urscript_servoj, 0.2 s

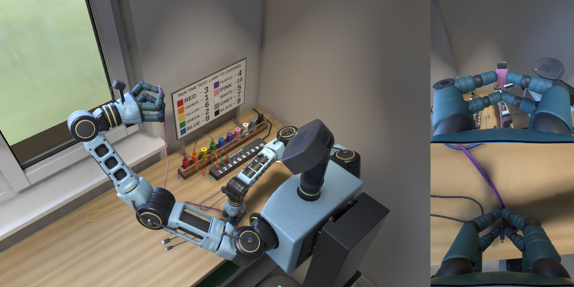R joints 73 11 -99 107 66 -85 -165, 334 41 18, 9 -1 -100, -10 -100 0, 0, tips 18 -6 132, 19 5 133, -19 9 132, -19 -10 132. L joints 108 35 -18 49 136 -105 68, 388 248 721, -16 -99 0, -99 16 0, 10, tips 19 13 108, 19 -14 109, -19 -7 109, -19 6 109. Torso joints 677. Base. Camera -286 624 1294, 56 -44 -70, -64 -77 -2
servoj([1.2778, 0.1846, -1.7304, 1.8636, 1.1448, -1.4804, -2.8844]) # right
rq_move(255) # right
set_thumb([0.018, -0.006, 0.132]) # right
set_index([0.019, 0.005, 0.133]) # right
set_middle([-0.019, 0.009, 0.132]) # right
set_ring([-0.019, -0.010, 0.132]) # right
servoj([1.8930, 0.6172, -0.3055, 0.8532, 2.3810, -1.8319, 1.1809]) # left
rq_move(232) # left
set_thumb([0.019, 0.013, 0.108]) # left
set_index([0.019, -0.014, 0.109]) # left
set_middle([-0.019, -0.007, 0.109]) # left
set_ring([-0.019, 0.006, 0.109]) # left
set_torso([0.677])
set_base([0.000, 0.000, 0.0000])

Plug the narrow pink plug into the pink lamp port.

servoj([1.2769, 0.1844, -1.7320, 1.8630, 1.1421, -1.4786, -2.8837]) # right
set_thumb([0.018, 0.010, 0.123]) # right
set_index([0.019, -0.018, 0.119]) # right
set_middle([-0.019, -0.013, 0.120]) # right
set_ring([-0.019, 0.013, 0.120]) # right
servoj([1.8938, 0.6168, -0.3058, 0.8515, 2.3806, -1.8325, 1.1799]) # left
rq_move(255) # left
set_thumb([0.019, 0.011, 0.108]) # left
set_index([0.019, -0.010, 0.107]) # left
set_middle([-0.019, -0.003, 0.106]) # left
set_ring([-0.019, 0.002, 0.106]) # left
set_base([0.000, 0.000, 0.0002])
